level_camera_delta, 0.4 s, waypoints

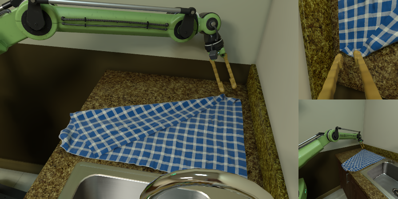R 305 580 880, 39 90 -22, -92 40 1, 28. Camera 1555, 0 59 81, 100 0 0

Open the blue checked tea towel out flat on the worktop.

R502482501500500500500
